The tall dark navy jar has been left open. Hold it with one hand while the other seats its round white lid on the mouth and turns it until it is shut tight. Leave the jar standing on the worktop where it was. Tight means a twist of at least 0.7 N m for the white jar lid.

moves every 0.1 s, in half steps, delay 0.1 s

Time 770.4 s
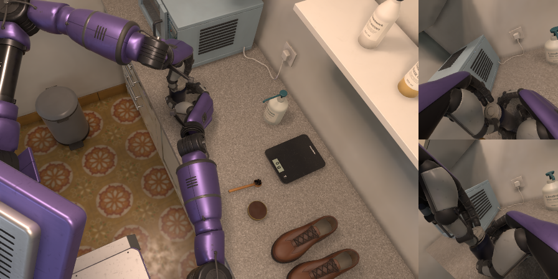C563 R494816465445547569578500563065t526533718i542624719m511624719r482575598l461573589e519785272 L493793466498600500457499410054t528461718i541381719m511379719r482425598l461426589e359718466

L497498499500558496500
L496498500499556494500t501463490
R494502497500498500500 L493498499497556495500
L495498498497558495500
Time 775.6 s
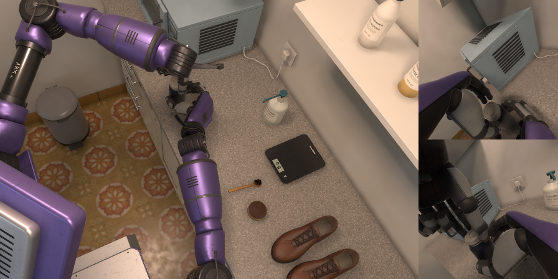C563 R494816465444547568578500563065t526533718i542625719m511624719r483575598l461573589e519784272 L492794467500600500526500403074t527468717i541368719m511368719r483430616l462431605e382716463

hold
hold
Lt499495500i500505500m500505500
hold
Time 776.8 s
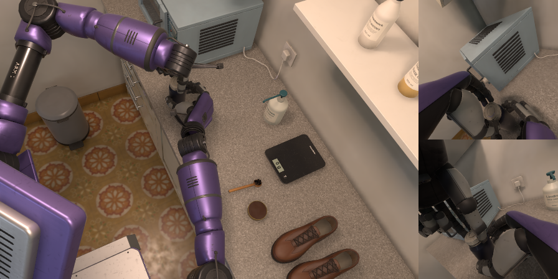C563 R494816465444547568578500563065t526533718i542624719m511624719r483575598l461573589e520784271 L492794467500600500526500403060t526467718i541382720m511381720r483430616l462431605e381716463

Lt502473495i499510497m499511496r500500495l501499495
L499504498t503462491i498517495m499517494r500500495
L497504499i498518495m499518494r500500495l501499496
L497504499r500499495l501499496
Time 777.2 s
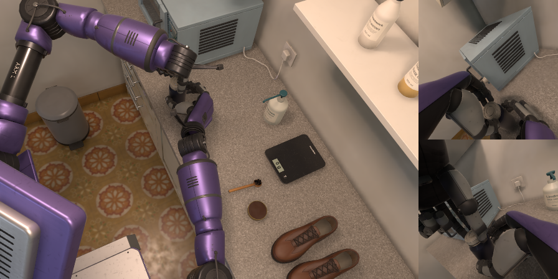C563 R494816465444547568578500563065t526534718i541625719m511624719r483575598l461573589e519784272 L492795467500600500526500403055t526462717i542382719m511381718r483430610l463430599e381716463

L497506499t503464492r500499495l501499496
Lr500499495l501499496
L497506499500510500500r499499495l500499496
L497506499500532500500
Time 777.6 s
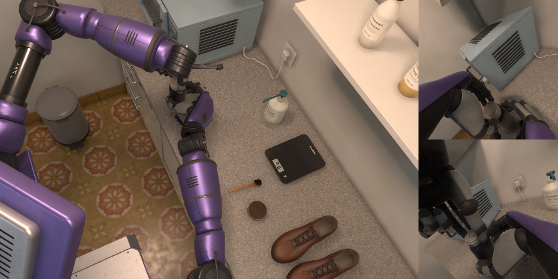C563 R494816465444547568578500563065t526534718i541625719m511624719r483575598l461573589e519784272 L492795467500600500525500403054t526462717i542382719m510381718r483429604l463429595e381716463

L497506499500550500500i497518496r499499496l500499496
L497506499501558497500
L497508499501558497500r500498497l500499497
L496508497499558498500
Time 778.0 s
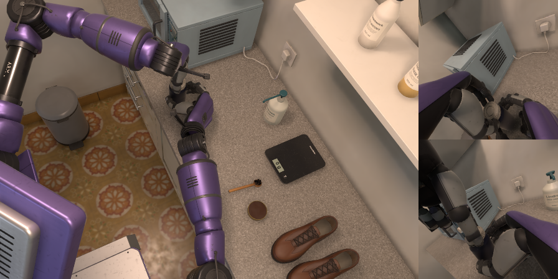C563 R494816465444547568578500563065t526533718i541625719m511624719r483575598l461573589e519784272 L493795467499600500487500401054t527462717i542382719m510381718r482428600l462428590e371719466

L497508499498558496500t502464491r500497498
L497508499500558496500
L495508498500558496500
L495506498497556495500
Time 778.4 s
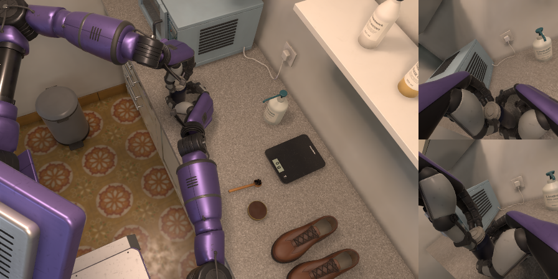C563 R494816465445547568578500563065t526533718i541625719m511624719r483575598l461573589e519785272 L493795467498600501445500417054t527462717i542382719m510381718r483425598l461427589e355726468

L496508500497556495500
L496508500497556495500
L496508500497556495500
L496508500497556495500
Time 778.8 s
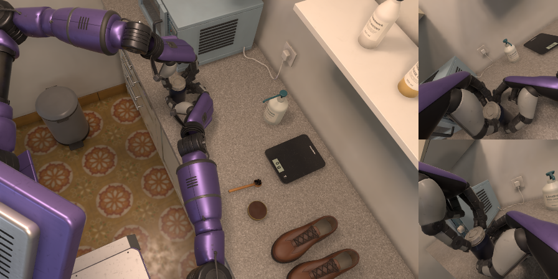C563 R494816465445547569578500563065t526533718i541625719m511624719r483575598l461573589e519785272 L493795466498600501414499449054t527462717i542382719m510381718r483425598l461427589e343734469

L496508500497556495500
L496508500498556496500
L496508500498546496500
L496508500498534496500
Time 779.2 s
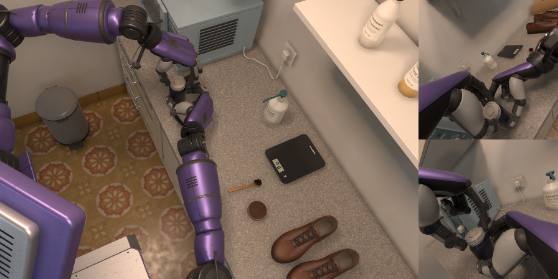C563 R494816465445547569578500563065t526533718i541624719m511624719r483575598l461573589e519785272 L493795466499600501400499495054t528462717i541382719m510382718r483425598l461427589e337738469

L496510500498530496500
L497510499497530499500t499464491i498519495m500516495
L497508499498532501500
L496510497500532500500
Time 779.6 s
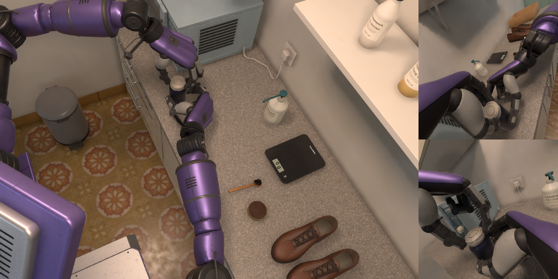C563 R495816465446547569579500562065t527532718i541624719m511623718r483575598l461573589e519786271 L493795466500600500402500518054t531462717i541382719m510382718r483425598l461427589e339739469

L495510498500534500500t495464491
Rt500541491i498481496m500486497 L495510498498534501500
L496510497498526501500
L495508496499518503500t492464491
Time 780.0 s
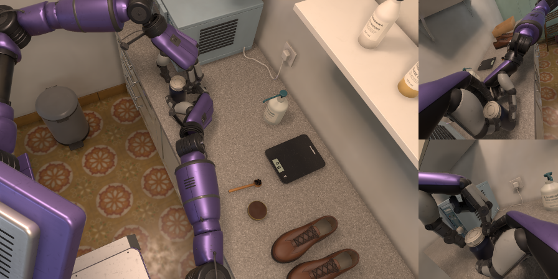C563 R495816465447547570579499561065t527531718i541622719m511622718r483575598l461573589e519786272 L493795466501600500407501537054t532462717i542381719m510383718r483425598l461427589e342740469

L494508497501516502500
R498496496500500500500 L497498499500496500500
L497498499
Lt493465491m501515495
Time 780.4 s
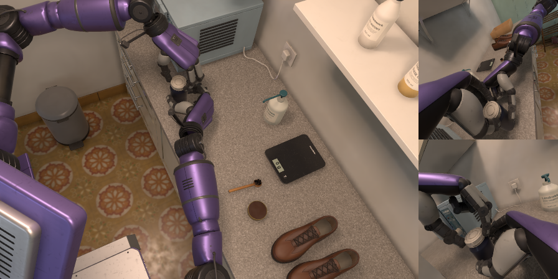C563 R496816466449547572581499559065t526531718i541622719m511622718r483575598l461573589e518788272 L494795466501600500407501536054t529462717i542381719m510382718r483425598l461427589e343740470

hold
R495502496
L495504498500510500500
L495508498500520500500
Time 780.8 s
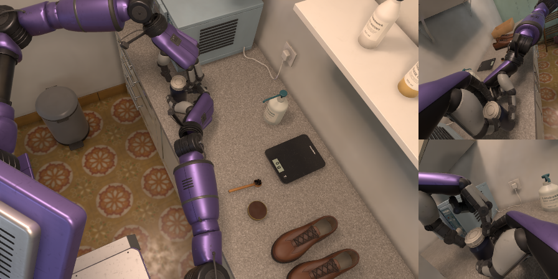C563 R496816466449547572581499559065t526531718i541622719m511622718r483575598l461573589e518788272 L494795466502600500408502538054t529462717i542381719m510382718r483425598l461427589e343740470

L496508497501520502500t492465491
hold
hold
hold
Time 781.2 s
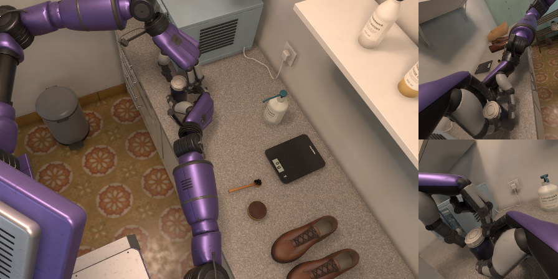C563 R496816466450547572582498558064t526531718i541621719m511622718r483575598l461573589e518789272 L494795466502600500410502544054t530462717i542381719m510382718r483425598l461427589e344740470

L493508499
Rt500521497i499492499m500493499 L493504499t494482497i499510498m501508498
Rt499500500i500499500m500499500 L493498499t501500500i500500501m500501500
Rt500499500i500502500m500501500 L495496498t500501500i500499500m500499500
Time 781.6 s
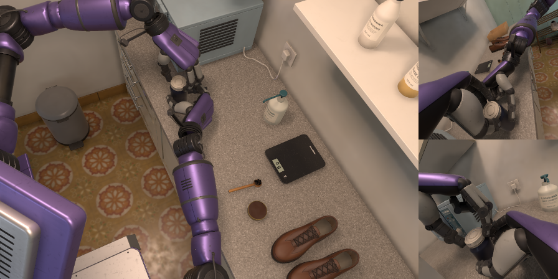C563 R496816466449547572581499558066t526529719i541621719m511622718r483575598l461573589e518789272 L494795466502600500410502544056t530463718i542380720m510382719r483425598l461427589e344740470

Rt500499500i500503500m500503500 L496496500t499502500i500498500m500497500
Rt501498500i500505500m500504500 L497490499t499503500i500497499m500496500
R496500493t500496499i500510500m500509500r500499503l500499503e506474506 L497480499t498507500i500489499m500489500r500501503l500501503
R498494488t500489499i500517500m500517501r500499506l502495505e513464500 L495464496t497514500i499481499m500481500r500506506l502505505
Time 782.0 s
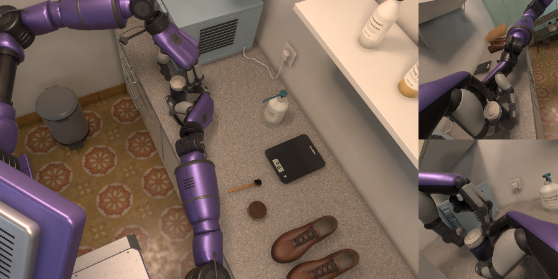C563 R496816466447547571580499560076t526526718i541628719m511628718r483575599l461573589e519786271 L493793466501600500411501546066t530467718i542375719m510376719r483426599l461427590e345740470

R507488478t500485499i500522500m500522501r500498506l501498507e520464491 L491452491502500499500t497510500i500485500m501484500r500503510l501502507
R517480468t500490500r500497511l502497506e526468481 L482444483504494495500t498504500i500493500r500501506l501501505
R524476456t500496500m500508500l501499509e535470472 L466448470505486493500r500500504l500499507
R527472449r499501506e542470464 L448456457507480487500t499499500r500500504
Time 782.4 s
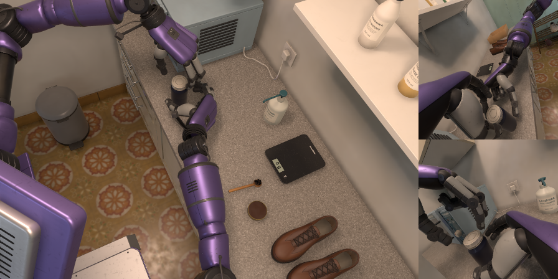C563 R499812461448547571580499560110t526512718i541649719m511649719r483572609l462569597e523783268 L491784464504600502410502542090t527477718i542360719m511360719r483429607l462430597e343738469

R530472446t500501500r500500504e544468459 L432466445508476482500l501500503
R533476442l501500502e544468454 L424472438508474480500r500500504l501500503
R537480437e544470447 L422472435508474480500r500500504l501501502
R543490432r500499501e541488442 L428476437507476483500r500500504l500501502
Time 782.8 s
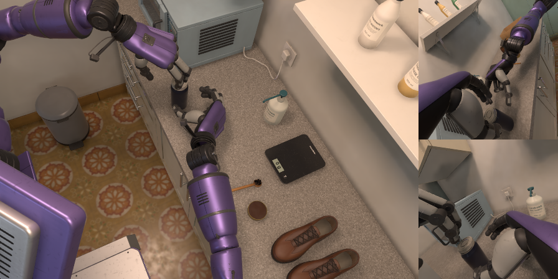C563 R509806447448547572581499559110t526513718i541649719m511650719r483571615l463568603e535779254 L475776451518597514403516520090t526476718i542360719m511360719r483429613l462430603e314746463

R549496426l500500501e542492435 L437480445505480488500l501501501
R546502425e540484435 L451486458502486492500l501501501
R542502435e534480441 L467490472501492497500
R529504448e526478459 L481496485
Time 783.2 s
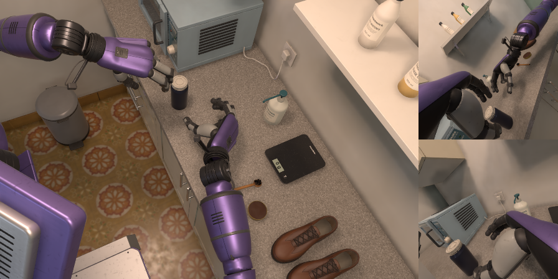C563 R521805432449547572581498559110t526513718i541649719m511650719r483571615l463568604e544780238 L465772442527594522404526507090t526476718i542360719m511360719r483429615l463432604e300753458

R516504466e516476475 L494500497497502506500
R506504481e509480491
Re504482503
L497498499
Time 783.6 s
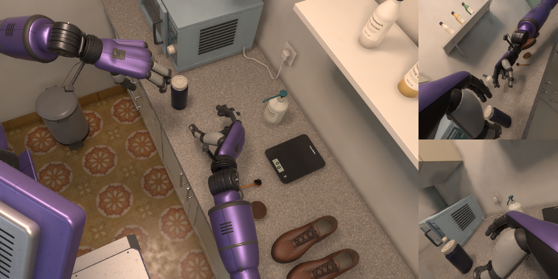C563 R524805427447547571580499560110t526513718i541649719m511650719r483571615l463568604e547779233 L465772442525594521403524507090t526476718i542360719m511360719r483429615l463432604e301752458

hold
hold
hold
R496500497
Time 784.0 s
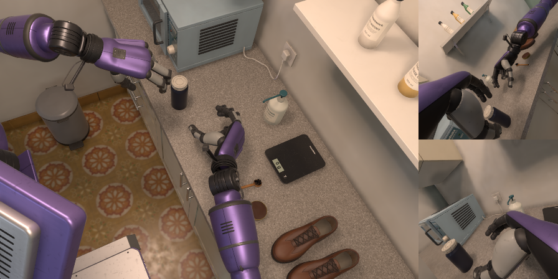C563 R524805428447547570580499561110t526513718i541649719m511650719r483571615l463568604e547778234 L464772442525595521403524507090t526476718i542360719m511360719r483429615l463432604e301752458

hold
hold
hold
hold
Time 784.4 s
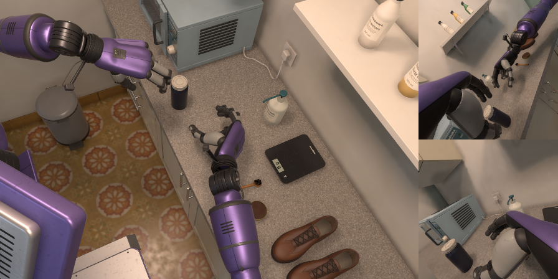C563 R524805427447547570579499561110t526513718i541649719m511650719r483571615l463568604e547778233 L464772442525595521403524507090t526476718i542360719m511360719r483429615l463432604e302752458

hold
hold
hold
hold
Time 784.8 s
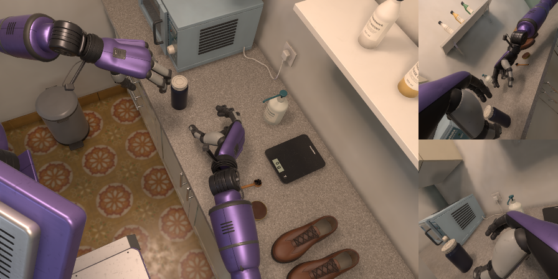C563 R524805427447547570580499561110t526513718i541649719m511650719r483571615l463568604e547778233 L464772442525595521403524507090t526476718i542360719m511360719r483429615l463432604e302752458

done
